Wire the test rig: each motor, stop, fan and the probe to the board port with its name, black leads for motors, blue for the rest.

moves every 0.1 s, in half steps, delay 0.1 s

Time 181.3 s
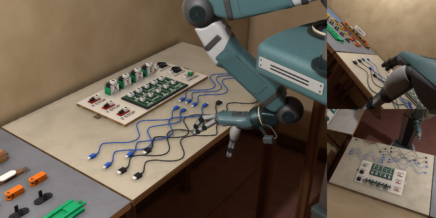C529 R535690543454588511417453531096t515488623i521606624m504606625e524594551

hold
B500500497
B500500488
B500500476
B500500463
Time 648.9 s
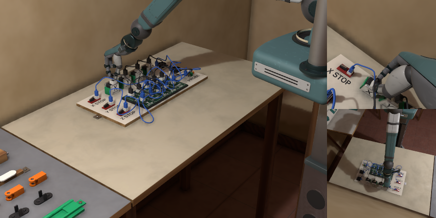C529 R451695667490599491424498565005t515533624i515561625m506545564e538585622

R501496498500504504500
R500492496500506509500
R500490491505504516500t501507498
R498490487509500521500m500500499
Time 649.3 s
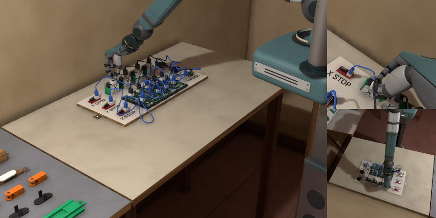C529 R451694667486599492426495567005t515533624i515561625m506545564e538584622

R499496486513498523500
R496498486512498520500
R498500490507498513500
hold
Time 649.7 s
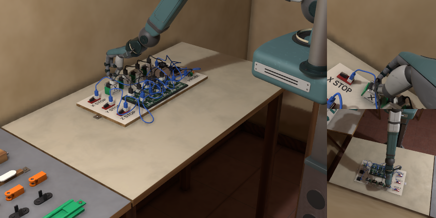C529 R450693664472596499427479565005t515533624i515561625m506545564e538582621

hold
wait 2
R497502501
R496504503
R496506503
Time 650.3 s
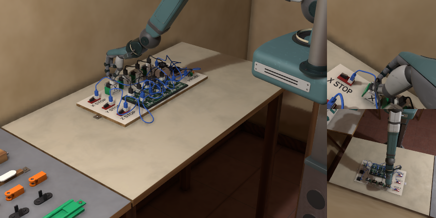C529 R450693664471596500427478565005t515533624i515561625m506545564e538582620

R499506502
R505504498
R509502496
R503502499
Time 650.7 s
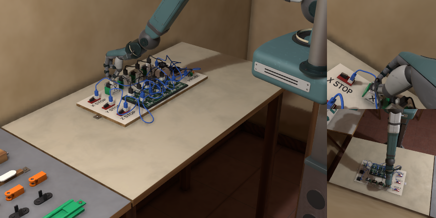C529 R450694664471596500427478565005t515533624i515561625m506545564e537583620

R498502504
R501502503500500500500
R507502499
R505504498t500508498i501492498
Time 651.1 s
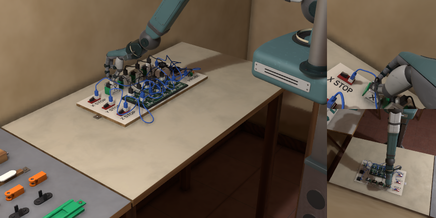C529 R450694664471596500427478565004t515533624i515561625m506545564e538583621

R501504503t501509497i502490497
R500504504500500500500t501510497i502489496
Rt501512497i502488496
Rt501513496i502487495m500500499
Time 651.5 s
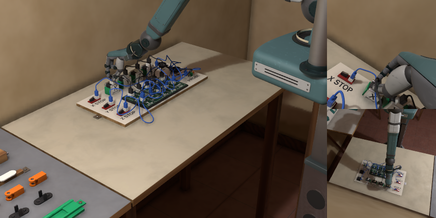C529 R450694664471596500427478565004t515533624i516560625m506545564e538583621

Rt501514496i502486496
hold
R504504502499500497500
R505504503497500496500
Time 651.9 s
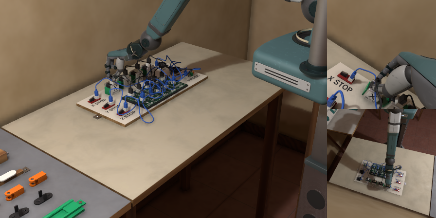C529 R450694664471596500427478565004t515533624i517560626m506545563e538583621

R504502505497502494500
R505502507495502493500
R505500507494502490500
R505500507494502490500
